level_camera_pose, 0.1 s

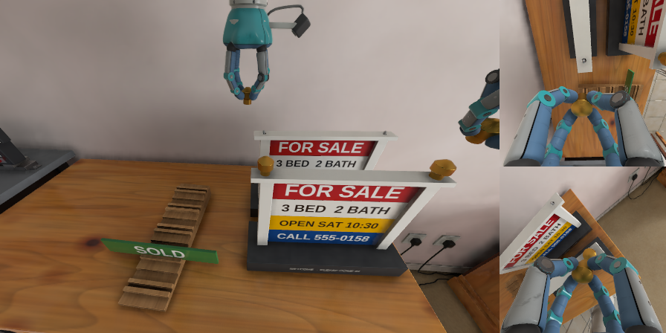R 291 93 202, 7 89 45, 3 45 -89, 21, tips 0 -17 123, 17 0 123, 0 18 123, -17 0 123. L -4 99 380, -1 100 0, 63 1 -78, 21, tips 0 16 123, 18 0 123, 0 -18 123, -17 0 123. Base. Head 26 37. Camera 428, 0 60 80, 100 0 0
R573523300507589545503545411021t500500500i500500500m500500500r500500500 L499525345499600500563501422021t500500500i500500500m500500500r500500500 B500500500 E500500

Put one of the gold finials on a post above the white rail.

R572523301507589545503545411006t499511494i485499493m497483491r515499493 L503525345499600500560500420006t500489495i486500493m498516492r516500492 B501498521
